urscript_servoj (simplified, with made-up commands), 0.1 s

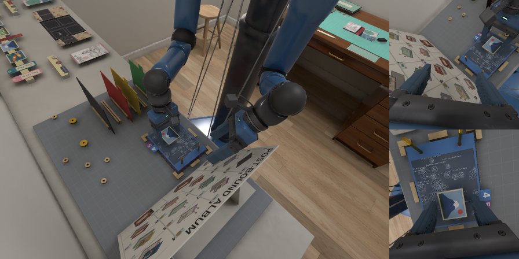R joints -34 9 96 10 -98 126, 419 62 57, 0 21 -98, 100 0 0, 70. L joints 29 -16 140 34 -99 104, 399 254 198, 56 -32 -76, -76 -57 -32, 94. Torso joints 717. Base. Camera 651 391 670, -43 -37 -82, -74 67 8
right: servoj([-0.5975, 0.1568, 1.6750, 0.1773, -1.7072, 2.2009])
right: rq_move(65)
left: servoj([0.5122, -0.2731, 2.4362, 0.5916, -1.7216, 1.8172])
left: rq_move(1)
set_torso([0.717])
set_base([0.000, 0.000, 0.0000])

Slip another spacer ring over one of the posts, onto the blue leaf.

right: servoj([-0.5430, 0.2016, 1.6516, 0.1983, -1.7147, 2.1880])
right: rq_move(162)
left: servoj([0.5107, -0.2719, 2.4349, 0.5907, -1.7213, 1.8183])
